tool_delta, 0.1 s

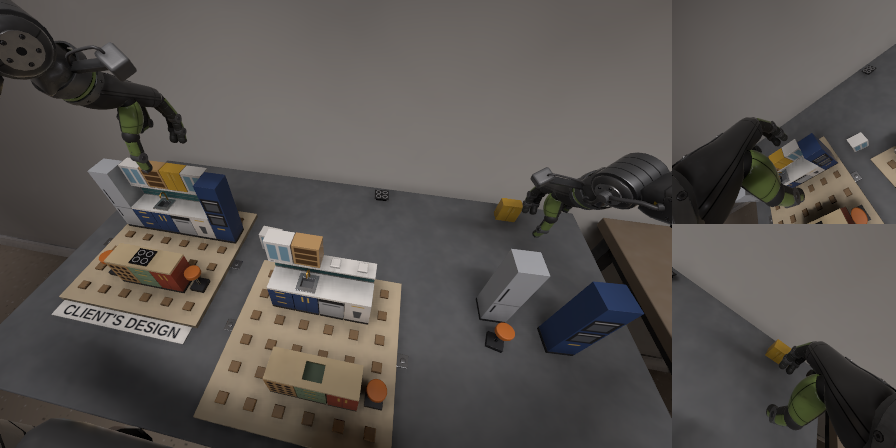R 437 467 445, -1 100 1, 22 -1 98, 56, tips 15 11 124, 24 82 125, 7 82 126, -10 40 66, -21 39 60. L -297 280 434, 1 100 -1, -19 -1 -98, 74, tips 15 -2 124, 24 -91 126, 7 -91 126, -10 -40 66, -21 -39 60. Base. Head 12 47. Camera 575, 0 73 68, 100 0 0

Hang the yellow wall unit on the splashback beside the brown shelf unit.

R500501500t500500500i500500500m500500500r500500499l500500500 L500499500500500500499t500499500i500500500m500501500r500500500l500500500 B540500499
